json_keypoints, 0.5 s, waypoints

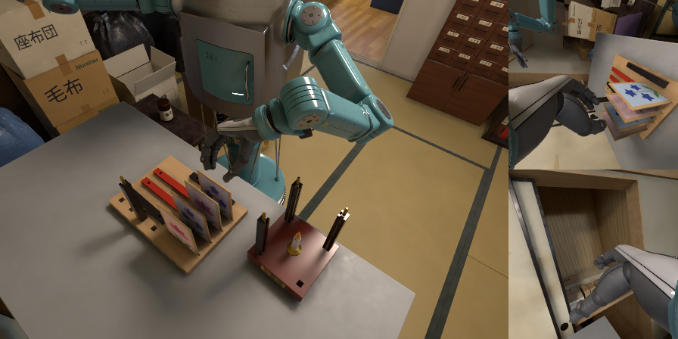R 525 -292 480, 85 26 -45, 44 -83 36, 96, tips 15 -12 123, 21 106 124, 4 106 125. L 547 216 227, 59 -16 -79, 26 97 0, 32, tips 15 -23 124, 24 -70 125, 6 -71 125. Base. Camera 868 434 690, -59 -26 -77, -43 90 3
{"right": {"points": [422.5, -322.5, 534.5, 499.9, -244.0, 459.6, 550.4, -339.8, 501.1], "thumb": [15.0, -12.0, 123.1], "index": [21.2, 105.6, 124.2], "middle": [4.0, 106.3, 125.3]}, "left": {"points": [475.7, 235.3, 321.9, 553.5, 241.1, 227.1, 540.0, 190.6, 227.3], "thumb": [14.6, -23.4, 123.9], "index": [23.6, -70.4, 125.3], "middle": [6.3, -70.9, 124.8]}, "base": [0.0, 0.0, 0.000]}

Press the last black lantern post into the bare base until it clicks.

{"right": {"points": [422.7, -322.7, 534.3, 500.0, -244.1, 459.5, 550.5, -339.9, 500.9]}, "left": {"points": [557.9, 51.6, 307.3, 635.3, 60.5, 212.2, 623.4, 9.2, 212.4], "thumb": [14.1, -22.9, 123.8], "index": [23.6, -70.7, 125.0], "middle": [6.3, -70.8, 124.9]}}
